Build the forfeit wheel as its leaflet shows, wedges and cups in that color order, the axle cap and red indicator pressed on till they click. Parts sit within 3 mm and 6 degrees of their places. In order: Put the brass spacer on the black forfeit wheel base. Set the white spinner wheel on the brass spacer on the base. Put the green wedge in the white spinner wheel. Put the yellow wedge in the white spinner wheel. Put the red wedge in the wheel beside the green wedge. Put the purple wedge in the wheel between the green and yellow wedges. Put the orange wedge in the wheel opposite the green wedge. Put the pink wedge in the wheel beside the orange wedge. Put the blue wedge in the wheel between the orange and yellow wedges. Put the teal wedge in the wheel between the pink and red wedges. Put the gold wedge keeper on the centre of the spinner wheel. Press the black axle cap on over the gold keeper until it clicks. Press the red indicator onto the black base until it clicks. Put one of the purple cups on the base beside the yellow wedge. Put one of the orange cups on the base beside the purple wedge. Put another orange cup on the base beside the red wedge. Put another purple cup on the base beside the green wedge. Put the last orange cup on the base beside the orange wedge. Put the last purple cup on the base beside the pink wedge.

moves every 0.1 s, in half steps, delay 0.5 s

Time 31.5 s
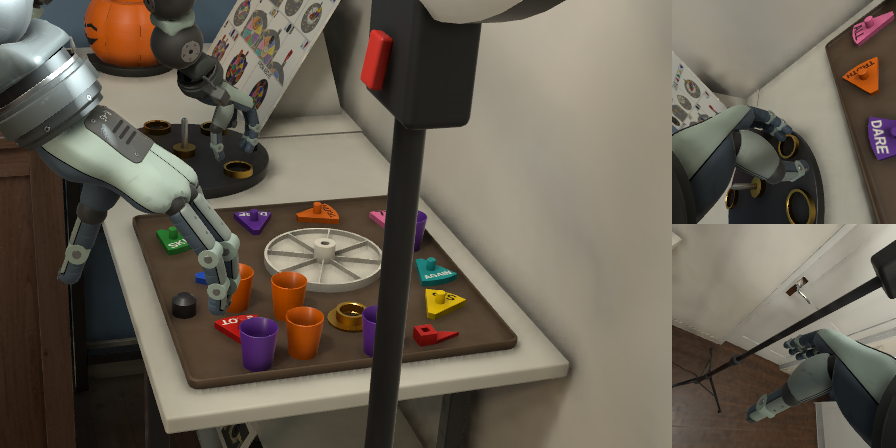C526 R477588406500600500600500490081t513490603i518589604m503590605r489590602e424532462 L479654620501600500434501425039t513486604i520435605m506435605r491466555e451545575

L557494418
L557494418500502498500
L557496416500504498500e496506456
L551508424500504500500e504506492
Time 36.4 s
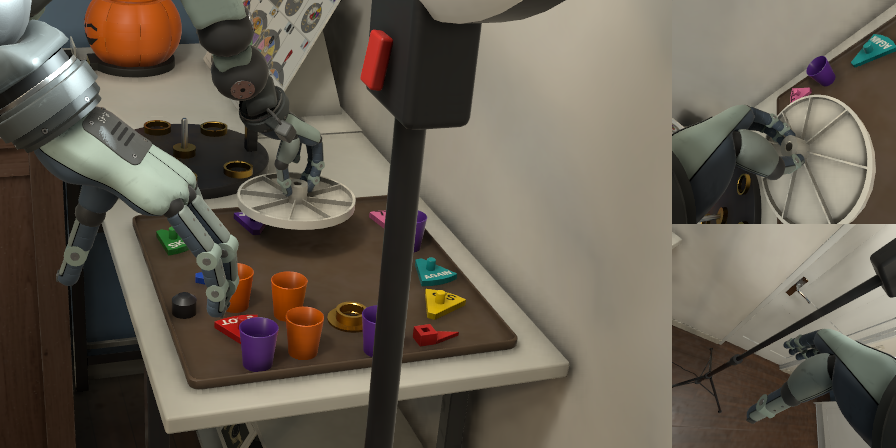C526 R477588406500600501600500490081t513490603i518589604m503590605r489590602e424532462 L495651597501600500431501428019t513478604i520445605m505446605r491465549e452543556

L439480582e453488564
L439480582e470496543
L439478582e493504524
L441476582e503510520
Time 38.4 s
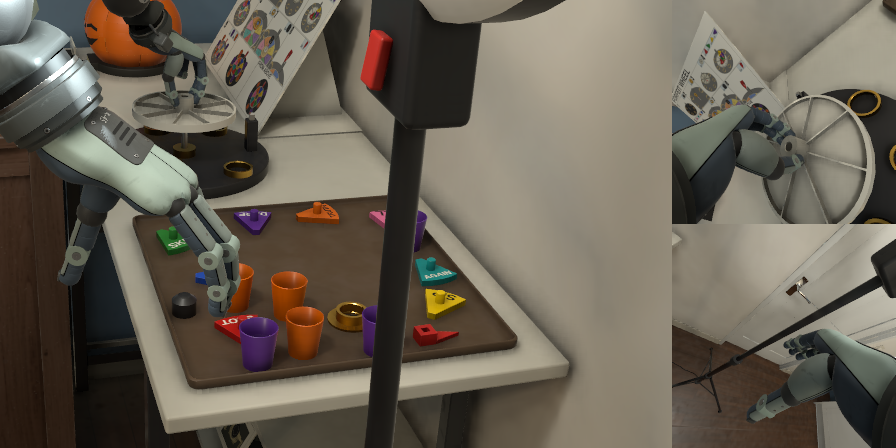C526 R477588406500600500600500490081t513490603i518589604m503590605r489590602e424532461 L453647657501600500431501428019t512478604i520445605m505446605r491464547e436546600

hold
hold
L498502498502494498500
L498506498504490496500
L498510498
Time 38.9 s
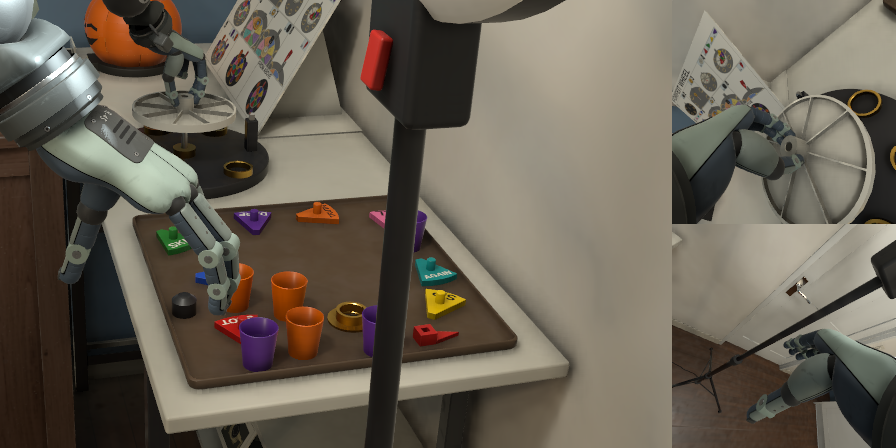C526 R477588406500600500600500490081t513490603i518589604m503590605r489590602e424532462 L453647657501600500431501428019t512478604i520445605m505446605r491464547e436546600

L496514500
L496524500500498500500
L498534498
L498540498
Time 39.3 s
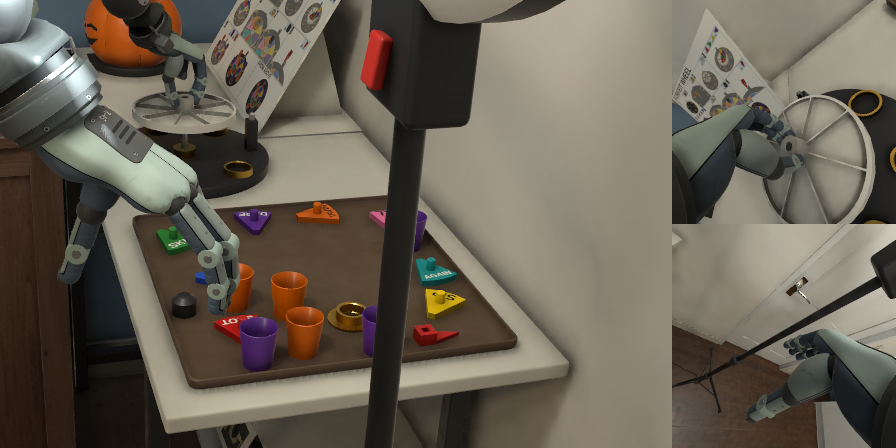C526 R477588406500600500600500490081t513490603i518589604m503590605r489590602e424532462 L453648657502600501433503426019t512478604i520445605m505446605r491464547e436546600

L498540498
L496532498
L498518498
L498506498
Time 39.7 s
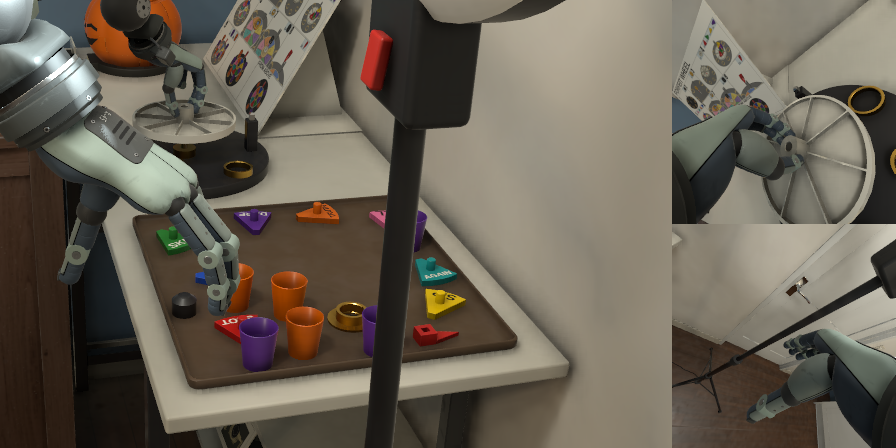C526 R477588406500600500600500490081t513490603i518589604m503590605r489590602e424532462 L453653657503600502435503424019t512478604i520445605m505446605r491464547e437550603

Li498512496m500508498
hold
hold
Lt502486496i499509497m500506497
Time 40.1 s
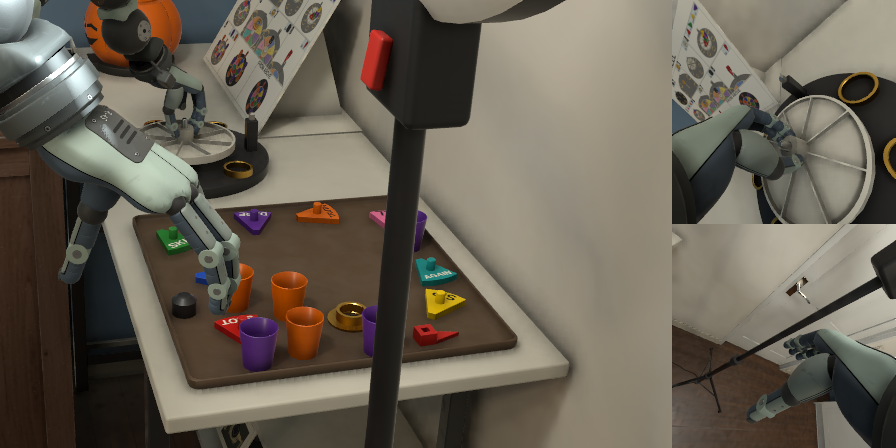C526 R477588407500600500600500490081t513490603i518589604m503590605r489590602e424532461 L453661657503600502434503424019t512478604i520445605m505446605r491464547e438554607

Lt501495499i500503499m500502499
Lt500501500i500499500m500499500
hold
Lt500501500i500499500m500499500
Li500499500m500499500
Lt500503500i500497500m500497500
Lt500507500i500493500m500492500r500501502
Lt500506500i500494500r500501504
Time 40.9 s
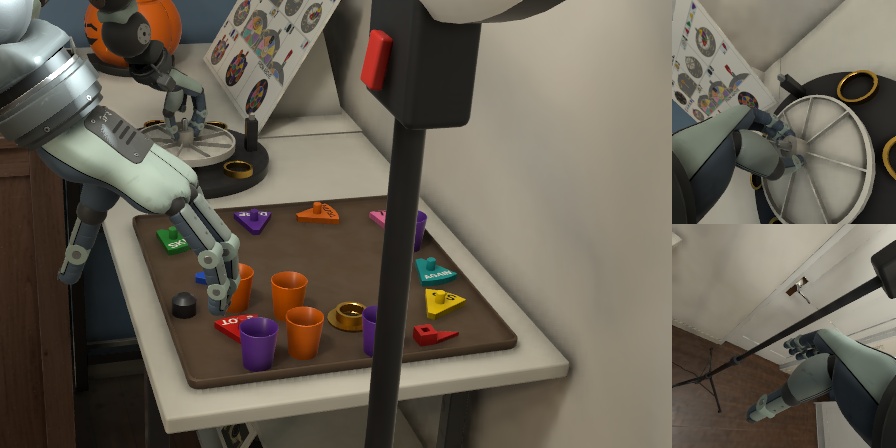C526 R477588406500600500600500490081t513490603i518589604m503590605r489590602e424532462 L453661657503600502435503424023t512480604i520443606m505444605r491464547e438555607

Lt501503500m500495500r500502505
Lr500501505
Lr500501504
Lr500500503
L498486498
L498470498
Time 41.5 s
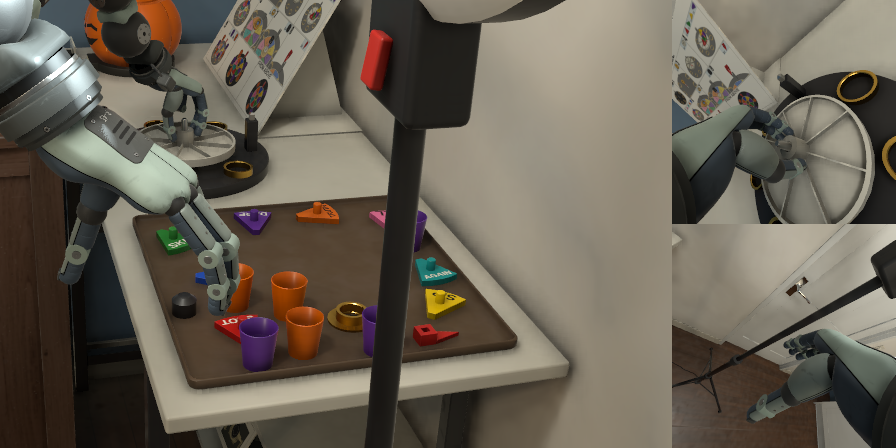C526 R477588406500600500600500490081t513490603i518589604m503590605r489590602e424532462 L453661657503600502435503424035t512485604i520437606m505437605r492465550e438555607

L502448488500492500500
L507434474500482500500t500499501i500502500m500502500
L514448445500460500500t500496501i500506500m500505500
L521474419498442500500t500495500
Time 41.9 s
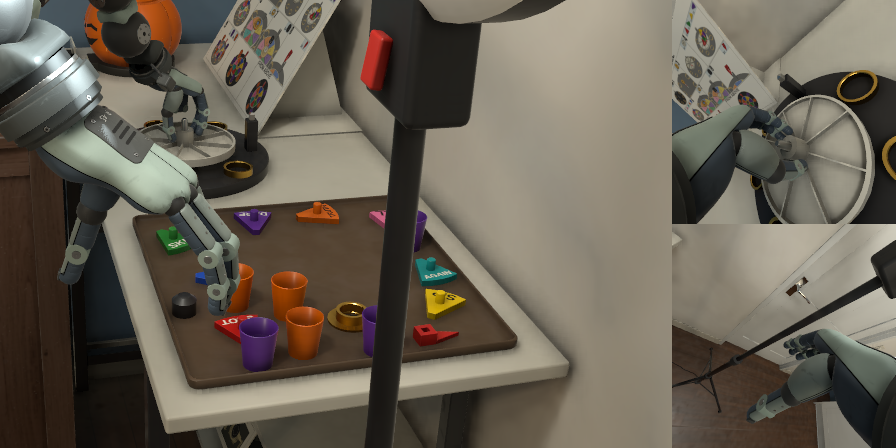C526 R477588406500600500600500490081t513490603i518589604m503590605r489590602e424532462 L453661657503600502435503424036t513485604i520437606m505437605r492466555e438554607

L524494405498432500500t500495500i500506500m500505500
L522504403498430500500t500498500i500501500m500501500
L518508403498432500500t500493499i500503499m500503499e560532346
L512508400498434500500t500499500i500501500m500502500e536532355
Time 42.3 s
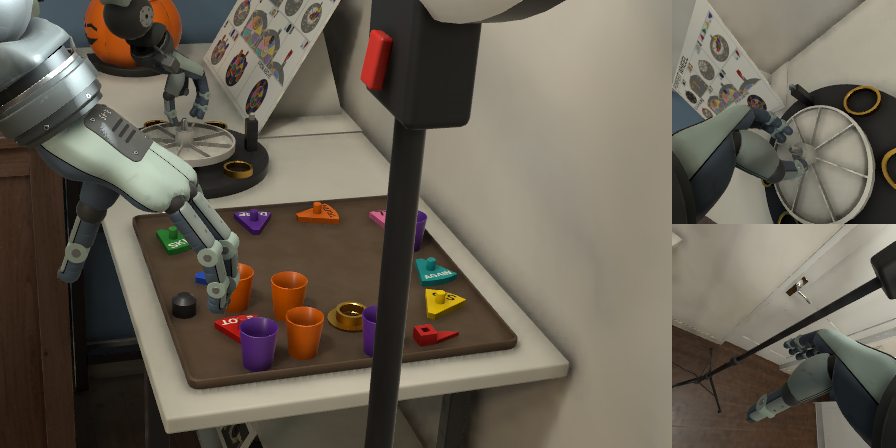C526 R477588407500600500600500490081t513490603i518589604m503590605r489590602e424532461 L454650653503600502442503418035t513485604i520437606m505437605r492466555e442545593

L504506398500436500500t500498500i500502500m500501500e511524374
L500506398500438500500t500493498i499505499m500504499r500500499e490504410
L496508398500442500500t500499500i500500499m500501500r500500501e476484451
L494508400498446500500i500499500e469470487
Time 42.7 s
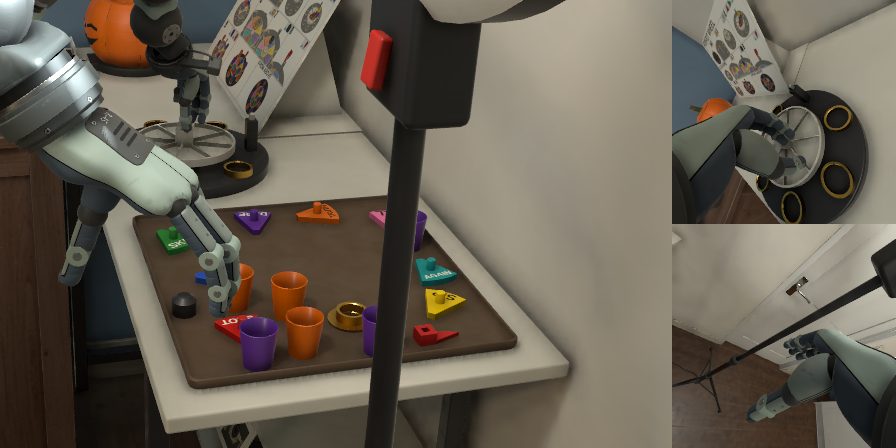C526 R477588406500600500600500490081t513490603i518589604m503590605r489590602e424532462 L459649633502600501487501401025t513480605i520443606m505442605r492466555e456548562

L492508400498448500500t500503501r500500501e472472503
L492512404498450500500e483480517
L493530420498458500500e507500520
L494548444498470500500
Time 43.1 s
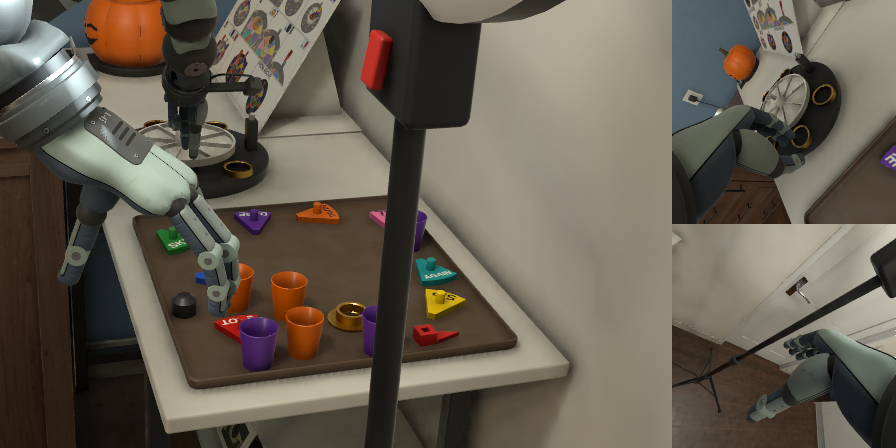C526 R477588406500600500600500490081t513490603i518589604m503590605r489590602e424532462 L460651612501600502532501405016t513475604i520447605m505445605r492466555e455549542

L495548470498484500500
L498534490
L498518500
hold
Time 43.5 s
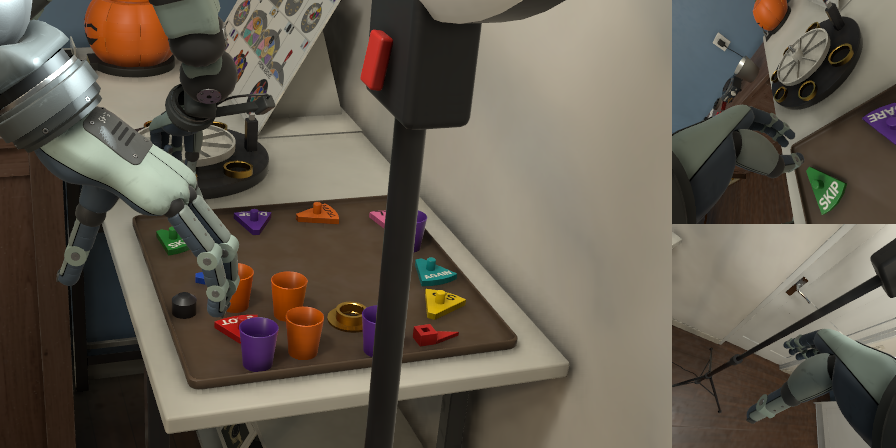C526 R477588406500600500600500490081t513490603i518589604m503590605r489590602e424532462 L458654591501600502564501423019t513476604i520444605m505445605r492466556e452545544

hold
hold
hold
hold
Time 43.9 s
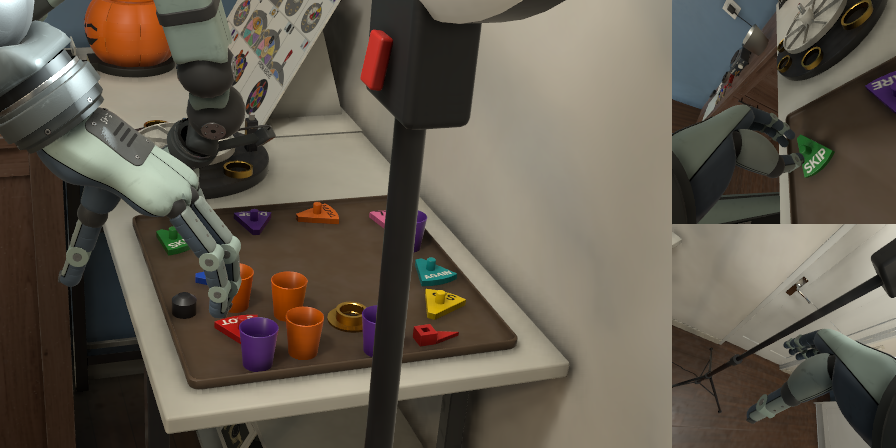C526 R477588406500600500600500490081t513490603i518589604m503590605r489590602e424532462 L458663585501600501572500430019t513476604i520444605m505445605r492466556e457550545

hold
L500500502
hold
hold
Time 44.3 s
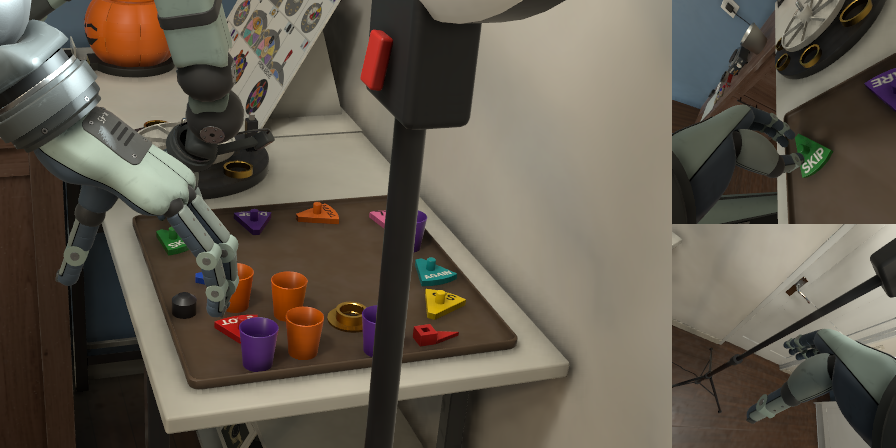C526 R477588406500600500600500490081t513490603i518589604m503590605r489590602e424532462 L458663585501600501571500430019t513476604i520444605m505445605r492466556e457550546

hold
L498506502500498500500
L496514502
L496518502
L498520502500500498500t500498500i500501500m500501500
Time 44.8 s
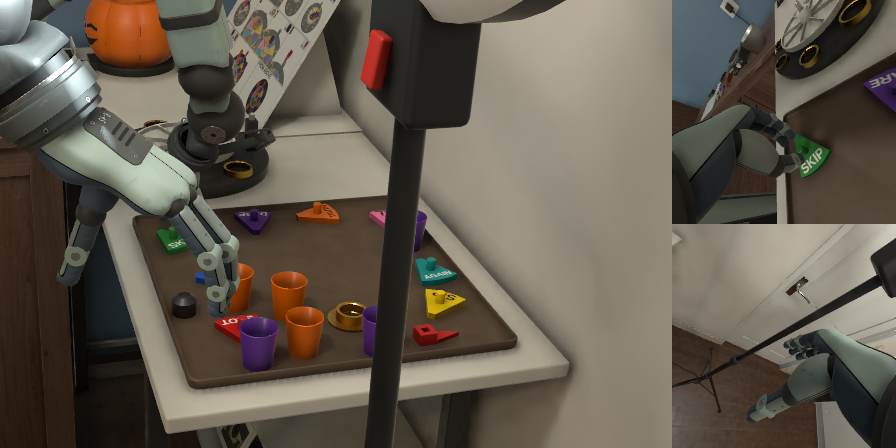C526 R477588406500600500600500490081t513490603i518589604m503590605r489590602e424532462 L458663585501600501571500430019t513476604i520444605m505445605r492466556e457550546

L498518500t500495500i500505500m500505500
L496514500
L496508500t500495500i500505500m500505500
Lt500496500i500505500m500504500
Lt500496499i500502499m500502499
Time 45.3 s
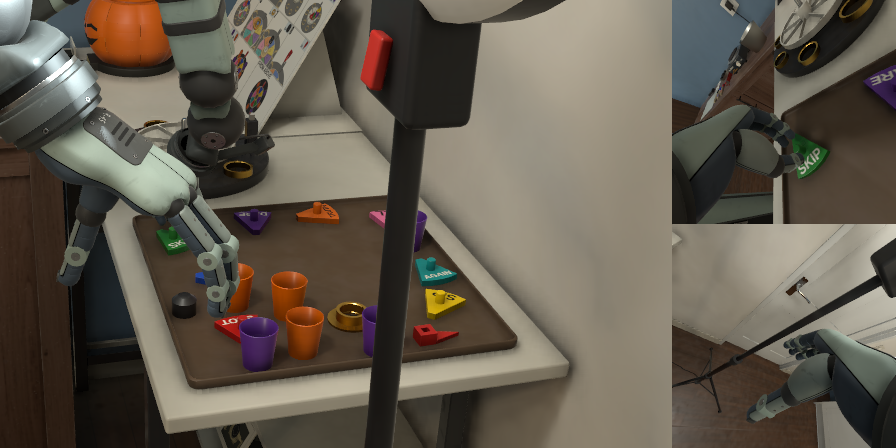C526 R477588406500600500600500490081t513490603i518589604m503590605r489590602e424532462 L458666586501600501572500431019t513476604i520444605m505445605r492466556e460553547

L498500502t501491497i499504498m500504498r500500498
Lt501486495i499506498m500506497
Lt501486495i499507498r500500497
Lm500506497
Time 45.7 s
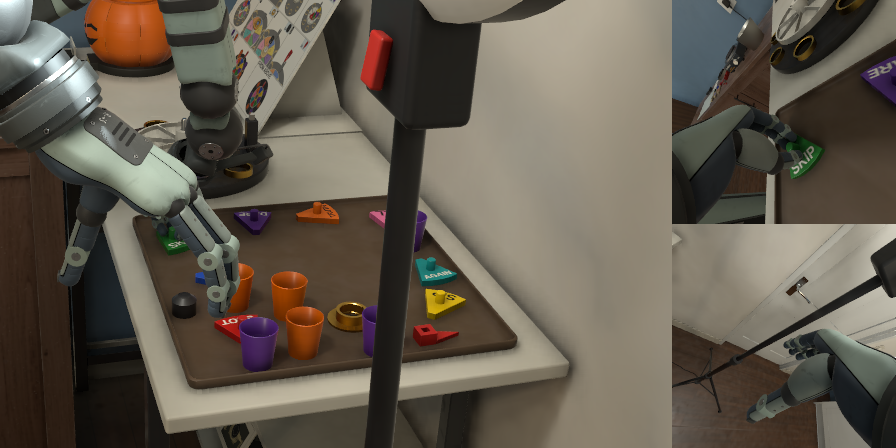C526 R477588406500600500600500490081t513490603i518589604m503590605r489590602e424532462 L458669586501600501572500431009t513471605i520449605m505450605r492466556e461555547

Li498508497m500507497r500500498
Lr500500498
Lr500500498
L498496500
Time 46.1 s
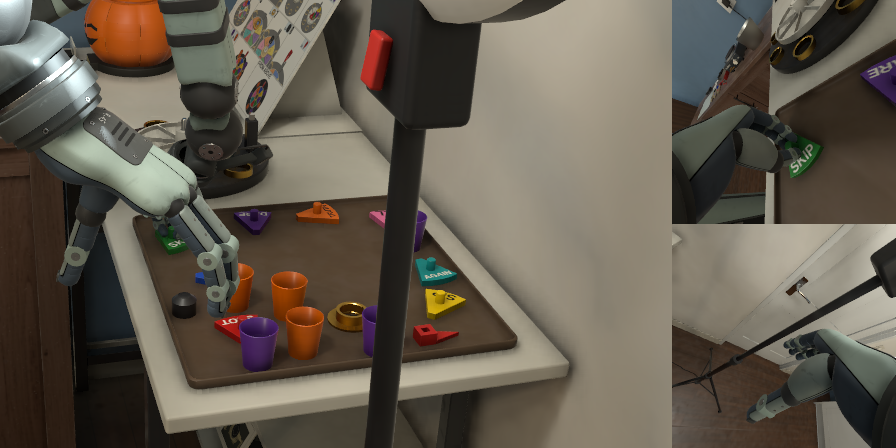C526 R477588406500600500600500490081t513490603i518589604m503590605r489590602e424532462 L458669586501600501572500431004t513468604i520451605m505452604r492466554e461555547

L498486500t501487495r500500498
L498470504
L499450518500508500500
L500438538500518500500r500499498
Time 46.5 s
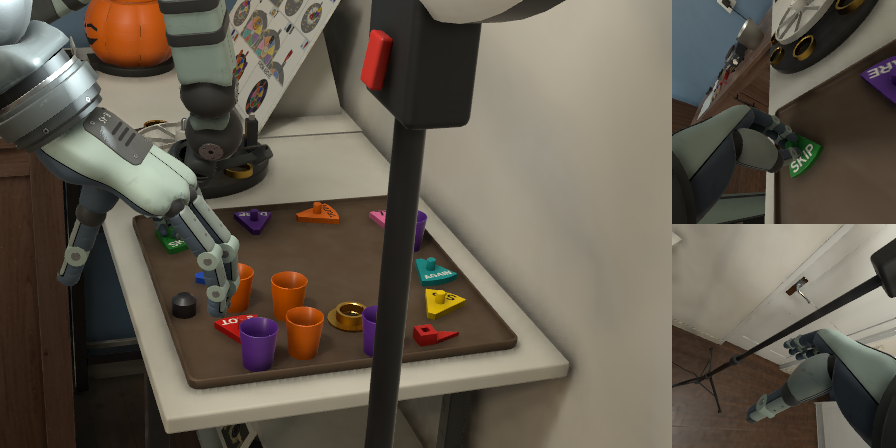C526 R477588406500600500600500490081t513490603i518589604m503590605r489590602e424532462 L458669586501600501572500431004t513468604i520451605m505452605r492466551e461555547

L503448568498532500500
L506468594496542502500
L506482606494548504500
L504484610494552502500r500499499
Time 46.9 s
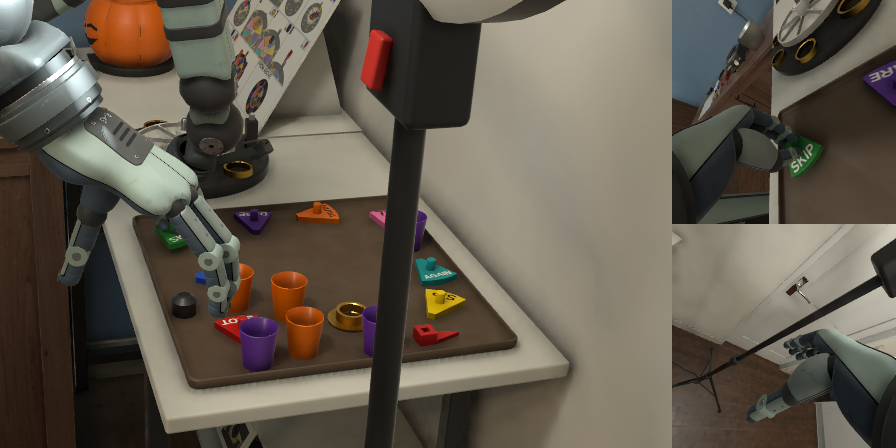C526 R477588406500600500600500490081t513490603i518589604m503590605r489590602e424532462 L458664586501600501572500430004t513468604i520451605m505452605r492466549e457550546

L500484608496554500500
L494482606496556498500
L484478603494562498500
L472474599492566498500
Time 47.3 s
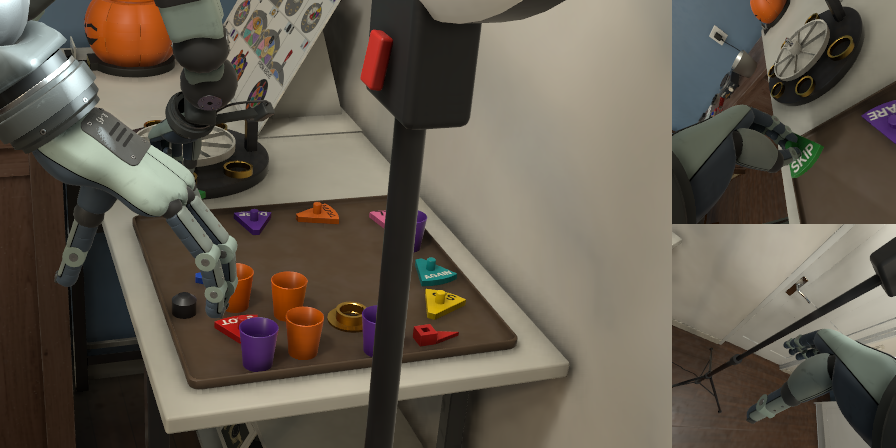C526 R477588406500600501600500490081t513490603i518589604m503590605r489590602e424532462 L459655605500600498548498413004t513468604i520451605m505452605r492465548e454546552

L458474588490570498500e420470605
L449482576490570498500e426486591
L454512556494558498500e467516579
L467542537496540498500e493536574
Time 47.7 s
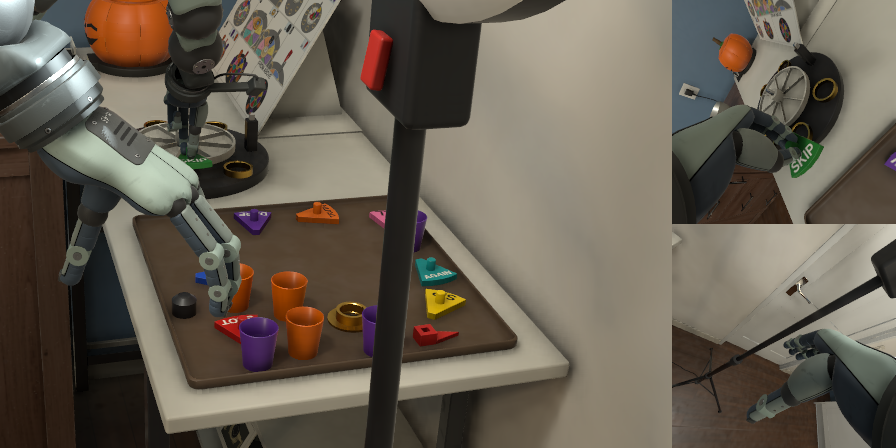C526 R477588406500600501600500490081t513490603i518589604m503590605r489590602e424532462 L459651625499600495515495401004t513468604i520451605m505452605r491464547e450542570

L483548517498522500500
L494536506
L498516498
L496504496
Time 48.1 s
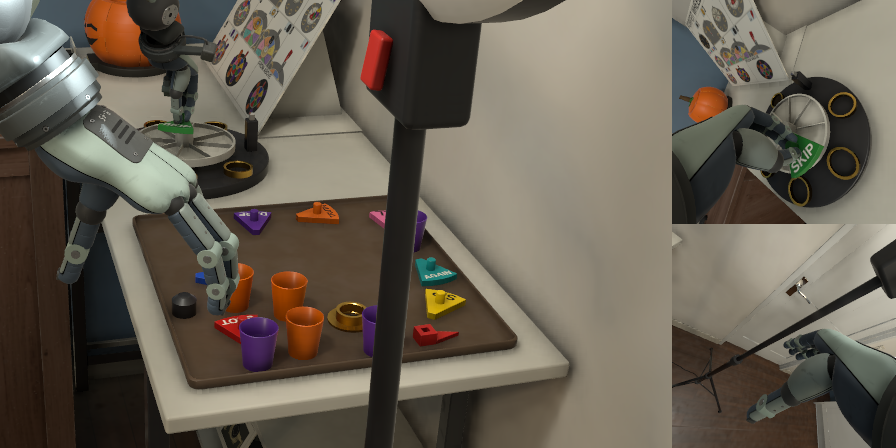C526 R477588406500600500600500490081t513490603i518589604m503590605r489590602e424532462 L450648643496599489467489406004t513468604i520451605m505452605r491464547e436540589

hold
hold
hold
hold
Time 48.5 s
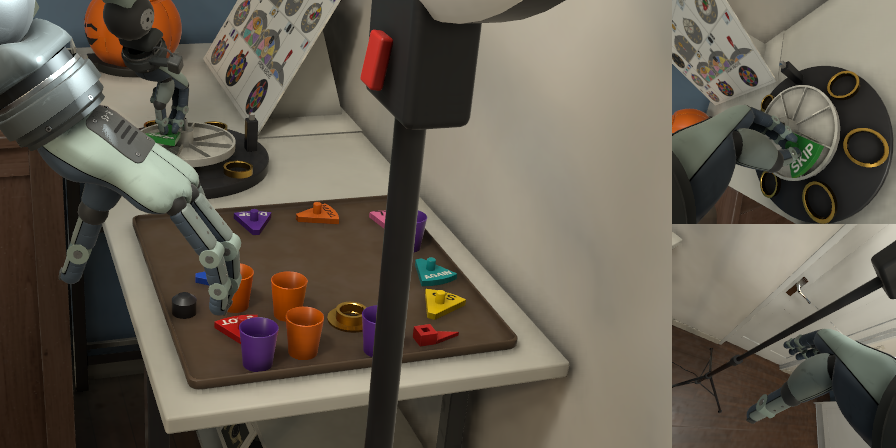C526 R477588407500600500600500491081t513490603i518589604m503590605r489590602e424532461 L448657646495599488454487412004t513468604i520451605m505452605r491464547e437545598

hold
L496496496
hold
L498498498
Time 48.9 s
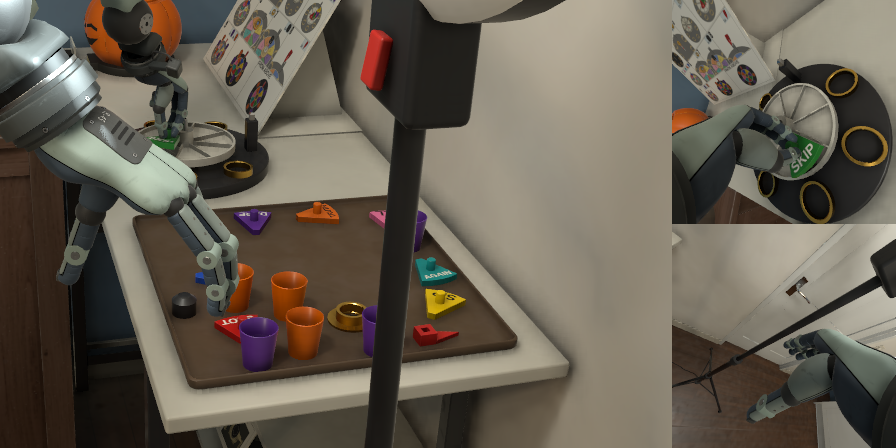C526 R477588406500600500600500490081t513490603i518589604m503590605r489590602e424532462 L447657646495599488454487412004t513468604i520451605m505452605r491464547e437546598

hold
hold
L496504500502506500500
L496510500502512500500
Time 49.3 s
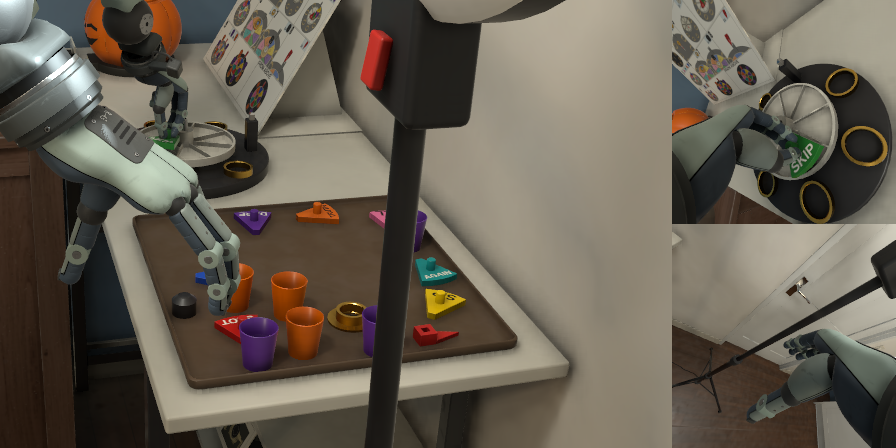C526 R477588406500600500600500490081t513490603i518589604m503590605r489590602e424532462 L447657646495599488454487412004t513468604i520451605m505452605r491464547e437545598

L496512502502510500500
L498510502
L500506502
L502504504504500498500
L500502502510500494500
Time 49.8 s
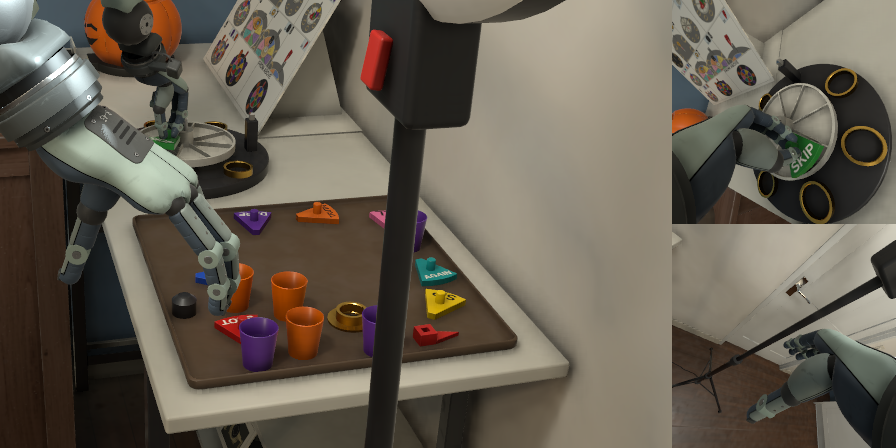C526 R477588406500600500600500490081t513490603i518589604m503590605r489590602e424532462 L447658646494599489452488413004t513468604i520451605m505452605r491464547e437546599

L496504498514500493500
L496504494516500493500
L494504494516500493500t500487495i499507498
L496502494510500494500
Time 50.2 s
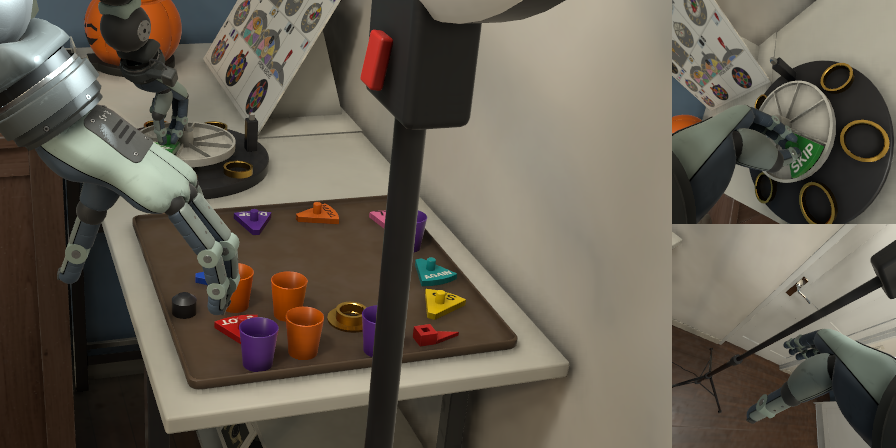C526 R477588406500600500600500490081t513490603i518589604m503590605r489590602e424532462 L447660647494599490449488415004t513468604i520451605m505452605r491464547e437548601

L496500496
hold
Lt500489496i499505498m499505498r500499500
Lt500492497i499504498m499504498
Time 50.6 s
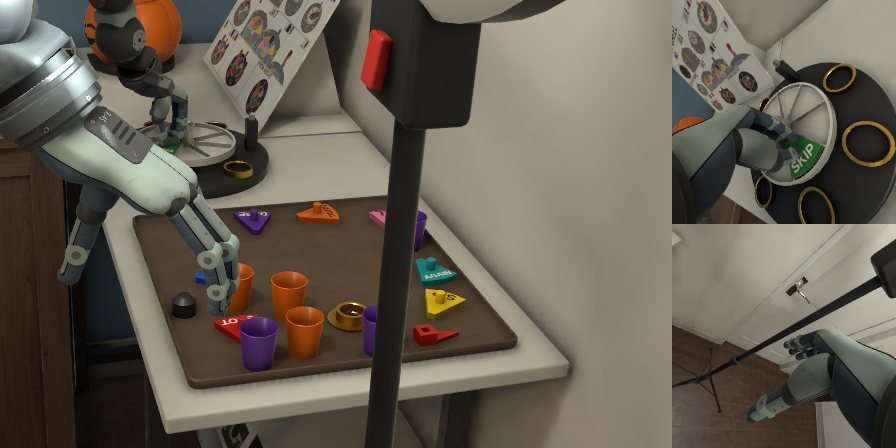C526 R477588406500600500600500490081t513490603i518589604m503590605r489590602e424532462 L447661647500600502449502414004t513468604i520451605m505452605r491464547e437549602

Lt500497499i500501499m500501499r499500500
Lt500501500i500500501m501500500r500501500
Li500499500m501499500
Lt500501500m500499500
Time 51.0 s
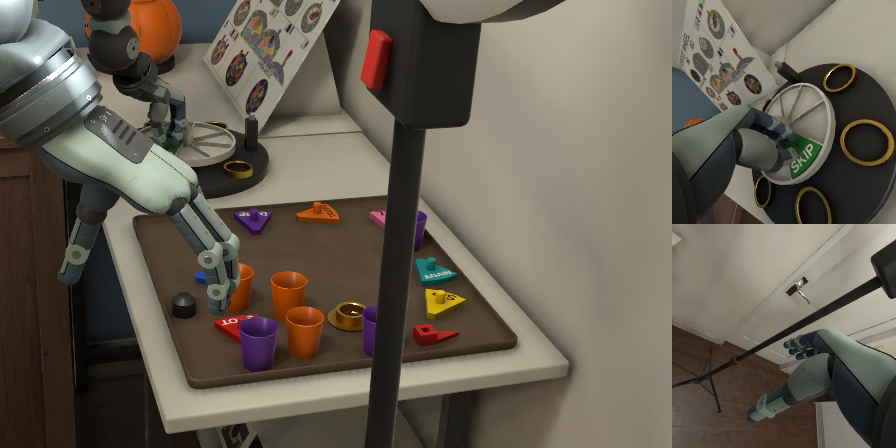C526 R477588406500600500600500490081t513490603i518589604m503590605r489590602e424532462 L447661647501600503449503414004t513469604i520451605m505452605r491464547e437550603

Lt500501500i500499500m500499500
Lt500503500i500497500m500497500
Lt500504500i500496500m500496500
Lt500504500
Li500498500
hold
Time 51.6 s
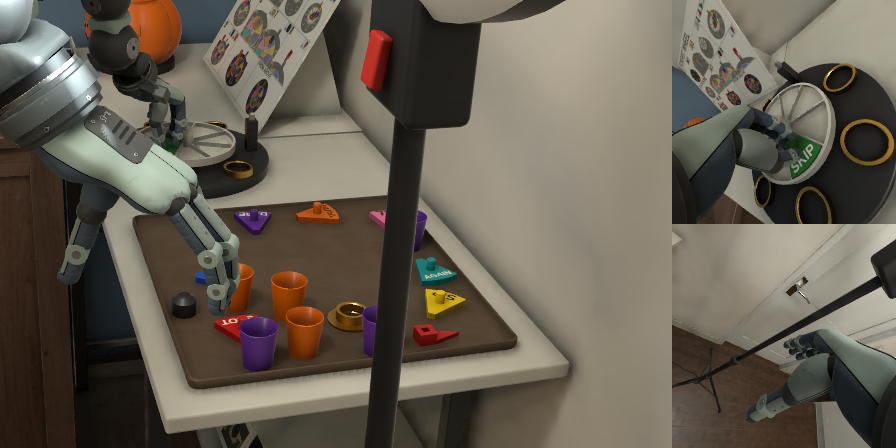C526 R477588406500600500600500490081t513490603i518589604m503590605r489590602e424532462 L447661647501600503449503414008t513470604i520450605m505450605r491465547e437549603

L498486498
L502470496t501501500m500501500
L515452485m500501500r500501502
L529442469500498500500t500500501m500499500r500501504
L550456448500496500500m500499500r500500506
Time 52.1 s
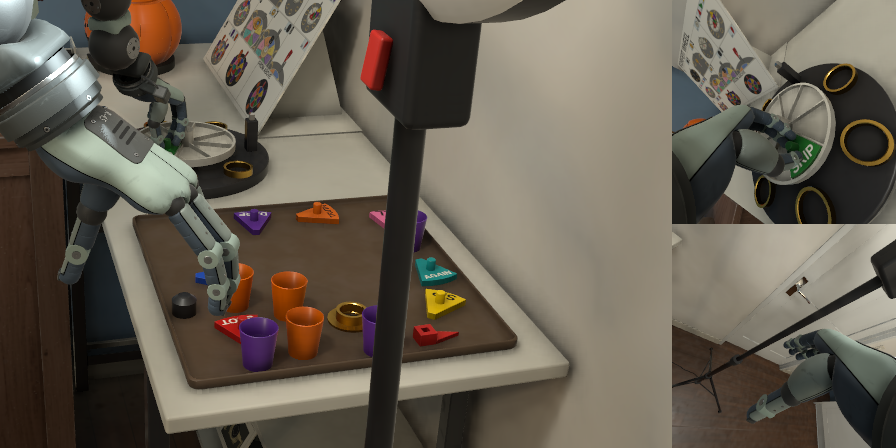C526 R477588406500600500600500490081t513490603i518589604m503590605r489590602e424532462 L447661647501600503449503414015t513474604i520446605m505447605r491465547e437550603

L567482431500496500500t499502500i500498500m500497500r500501505
L573498425500496500500r500501505
L575502427498496500500
L573500427498494500500t500501500
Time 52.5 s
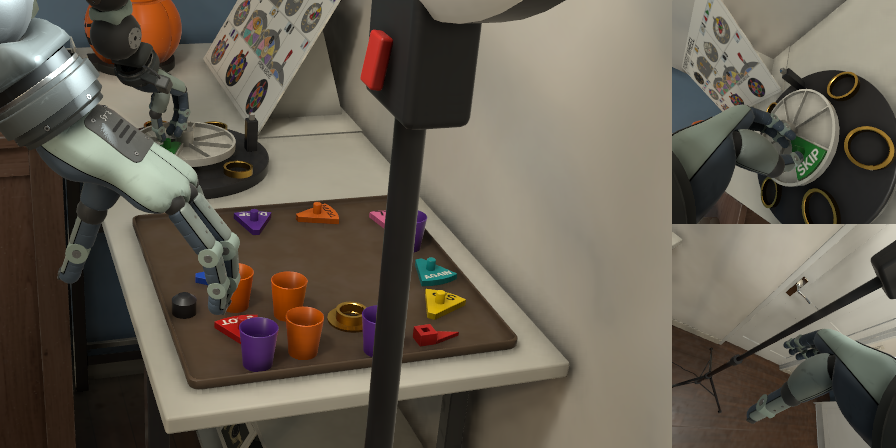C526 R477588407500600500600500490081t513490603i518589604m503590605r489590602e424532462 L450653644501600503449503414016t513475604i520446605m505447605r491465549e438543594

L573500425
L573500425500496498500
L575500427498496498500
L575500427498494500500
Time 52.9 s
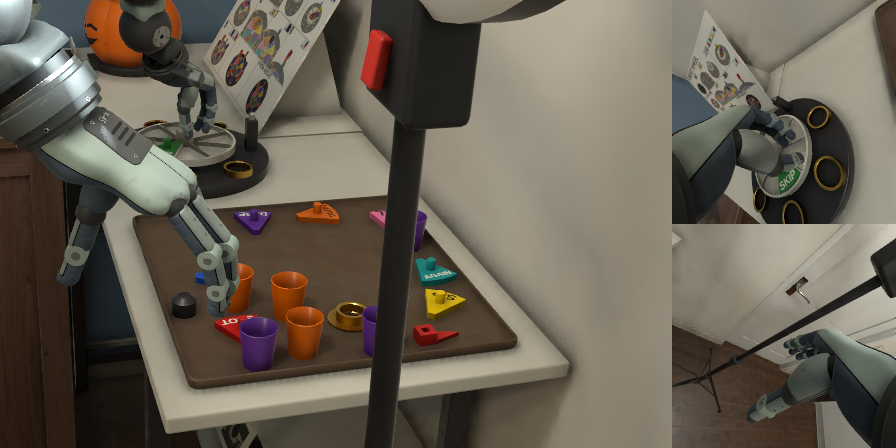C526 R477588406500600500600500490081t513490603i518589604m503590605r489590602e424532462 L464651630501600503451503413019t513476604i520445605m505445605r492466554e449543574

L575502427498494500500
L575502427e504518446
L573502427500496500500e501508478
L575500427500496500500e502506492
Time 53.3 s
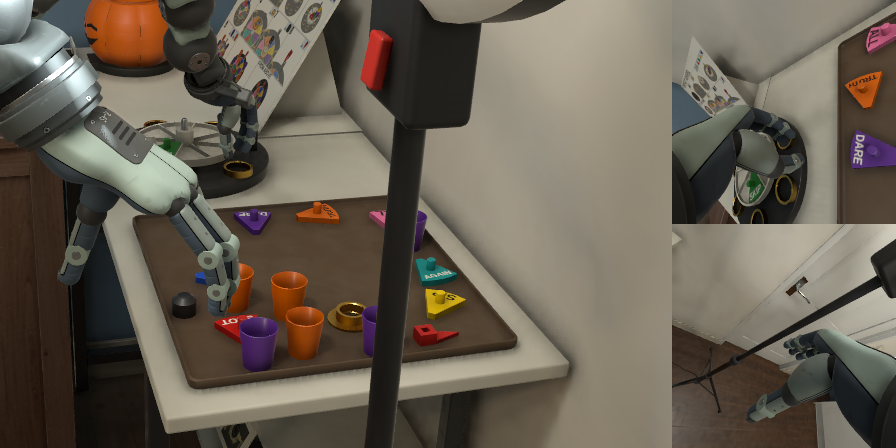C526 R477588406500600500600500490081t513490603i518589604m503590605r489590602e424532462 L480651615501600503454503411020t512477604i520444605m505444605r492466555e455546554

L575500427498496498500e509516486
L575502427498496498500e514522489
L575502427500496500500e519528487
L575502427500496500500e524534489
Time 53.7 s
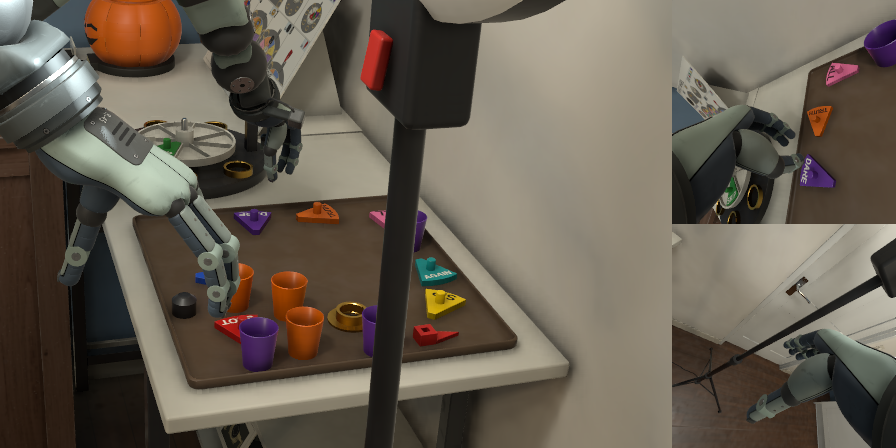C526 R477588406500600500600500490081t513490603i518589604m503590605r489590602e424532462 L496652599501600502457502410020t512477604i520444605m505444605r492466555e455549543

L575502427498496500500e526540489
L575500429498494500500
L575500429
L575502429500496498500
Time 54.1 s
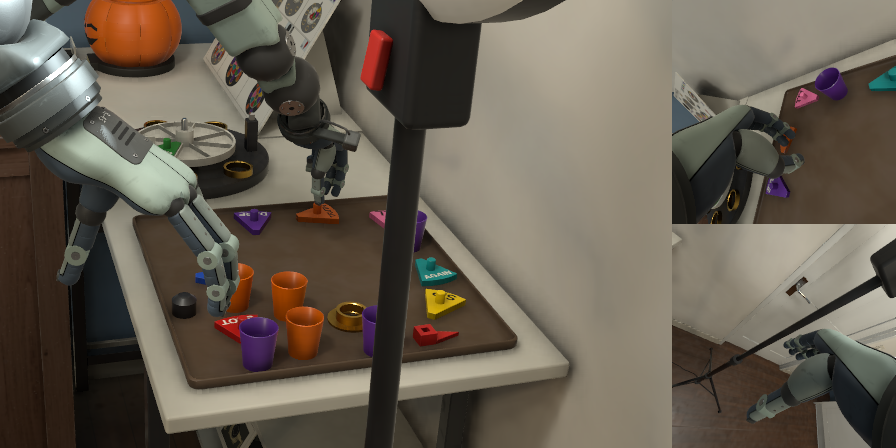C526 R477588406500600500600500490081t513490603i518589604m503590605r489590602e424532462 L512652583501600501461502408020t512477604i520444605m505444605r492466555e458553540

L573506431500496498500
L562524440500496498500
L548542454
L525544477
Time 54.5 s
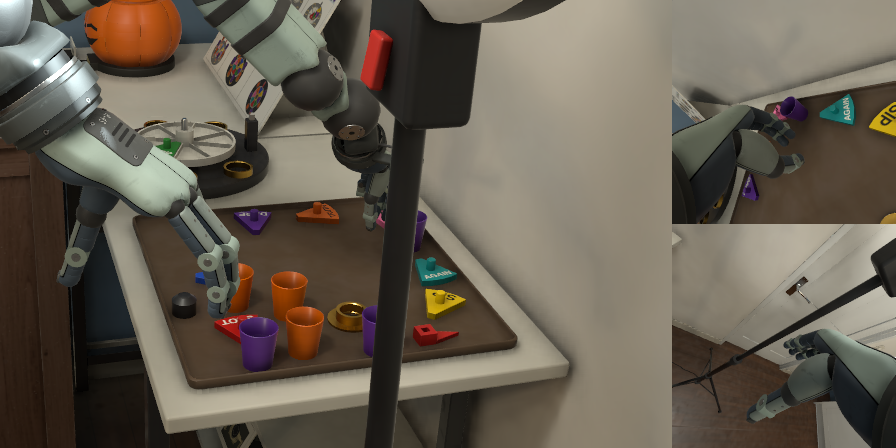C526 R477588406500600500600500490081t513490603i518589604m503590605r489590602e424532462 L528652567501600501464501407020t512477604i520444605m505444605r492466555e463563536

L508534492
L498516502
L496506502
L498498502
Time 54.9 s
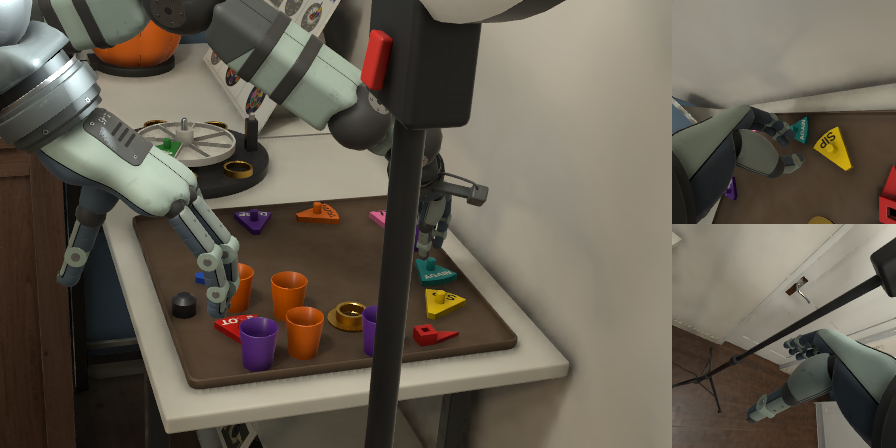C526 R477588406500600501600500490081t513490603i518589604m503590605r489590602e424532462 L544657551501600501467501406020t512477604i520444605m505444605r492466555e468580531

hold
hold
hold
hold
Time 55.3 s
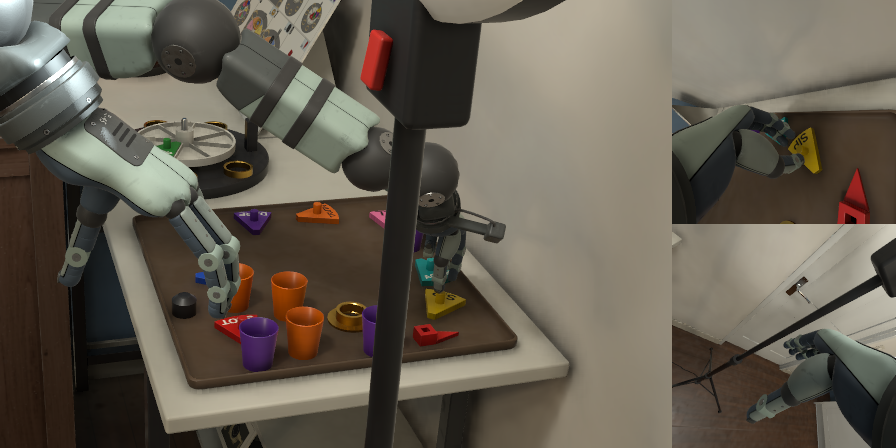C526 R477588406500600501600500490081t513490603i518589604m503590605r489590602e424532462 L545662550501600500467501406020t512477604i520444605m505444605r492466555e469585531

L496498504
hold
hold
hold
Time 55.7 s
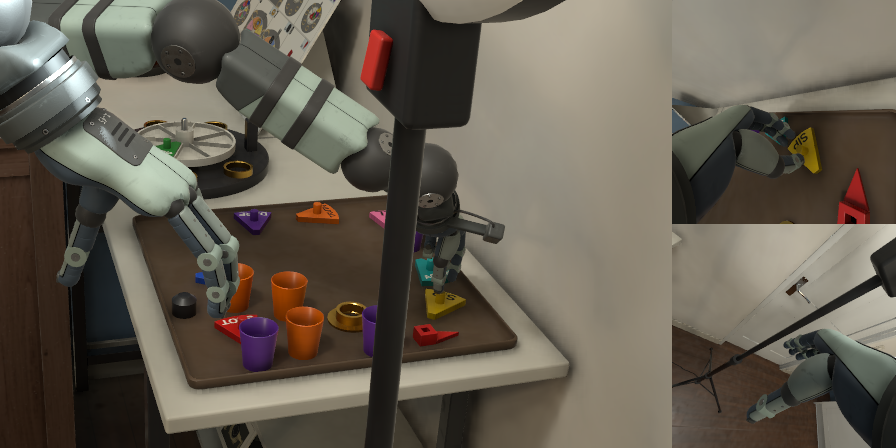C526 R477588406500600501600500490081t513490603i518589604m503590605r489590602e424532462 L545662550501600500467501406020t512477604i520444605m505444605r492466555e469585531

L498506502498498500500
L498512502
L498518504
L498518504t500498500i500502500m500501500
L496518502t500495500i500505500m500505500
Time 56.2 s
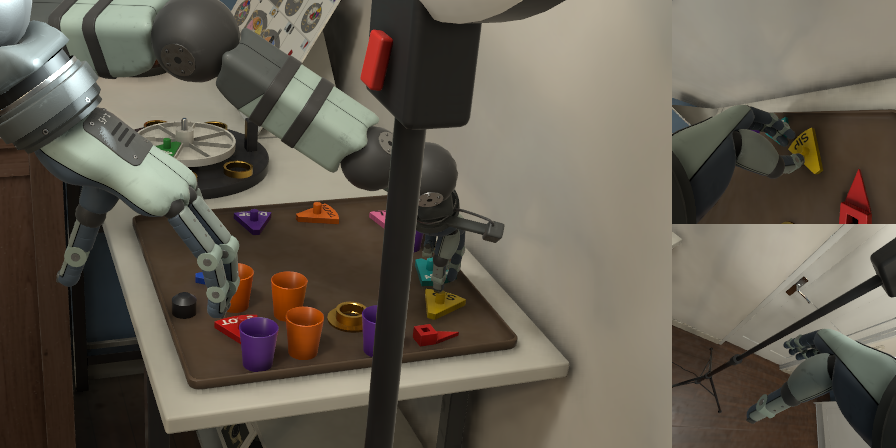C526 R477588406500600501600500490081t513490603i518589604m503590605r489590602e424532462 L545662550502600500467501406020t512477604i520444605m505444605r492466555e469585531

L496514502
L496510502t500496500i500505500m500505500
Lt500496500i500505500m500505500
Lt500496500
